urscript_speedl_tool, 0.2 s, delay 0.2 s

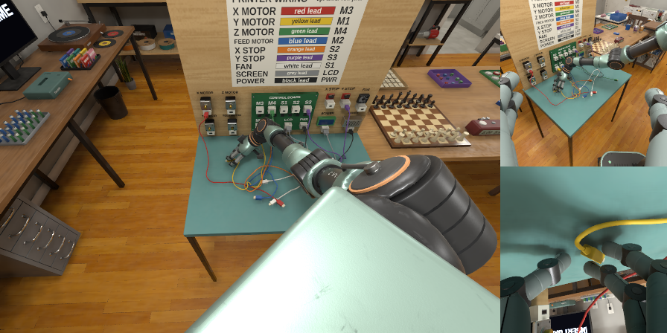R -81 727 627, -64 77 9, -27 -12 -96, 22, tips 0 -22 146, 12 27 146, -12 7 147. L -350 192 113, 70 29 65, 68 0 -73, 126, tips 0 75 145, 12 -74 147, -12 -74 147. Base. Camera 746, 0 78 62, 100 0 0

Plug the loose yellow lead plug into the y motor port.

speedl(in_tool([0.000, 0.000, 0.000, 0.00, 0.00, 0.00]), a=5) # right
rq_move(204) # right
set_thumb([0.000, 0.000, 0.000]) # right
set_index([0.000, 0.010, -0.001]) # right
set_middle([0.000, 0.000, 0.000]) # right
speedl(in_tool([0.000, 0.000, 0.000, 0.00, 0.00, 0.00]), a=5) # left
rq_move(0) # left
set_thumb([0.000, 0.000, 0.000]) # left
set_index([0.000, 0.000, 0.000]) # left
set_middle([0.000, 0.000, 0.000]) # left
set_base([0.000, 0.000, 0.00])
